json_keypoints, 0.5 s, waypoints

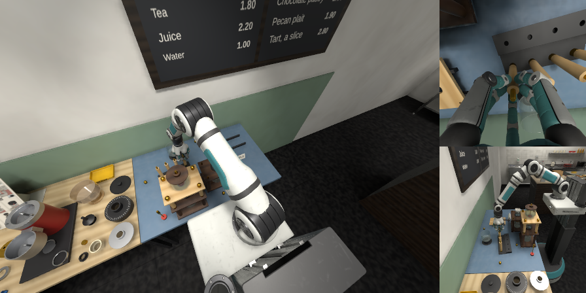R 638 145 118, 0 0 -100, 88 48 0, 21, tips 0 -17 147, 18 -6 147, 11 15 147, -11 15 147, -18 -6 147. Base. Head -25 52. Camera 12 156 972, 56 -26 -79, -42 -91 0
{"arm": {"points": [638.0, 144.9, 237.6, 620.1, 135.3, 117.6, 655.8, 154.8, 117.6], "thumb": [0.0, -17.2, 147.2], "index": [17.5, -5.8, 146.7], "middle": [11.0, 15.3, 147.1], "ring": [-11.3, 15.2, 147.1], "little": [-17.6, -5.9, 146.8]}, "base": [0.0, 0.0, 0.000], "head": [-0.436, 0.907]}

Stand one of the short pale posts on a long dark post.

{"arm": {"points": [638.0, 145.0, 245.6, 628.6, 139.9, 125.6, 647.4, 150.1, 125.6], "thumb": [0.0, 3.7, 133.9], "index": [-8.8, 2.5, 128.3], "middle": [-5.9, -8.2, 127.9], "ring": [5.6, -7.8, 127.9], "little": [8.4, 2.4, 128.3]}, "base": [0.1, 0.5, 0.000]}
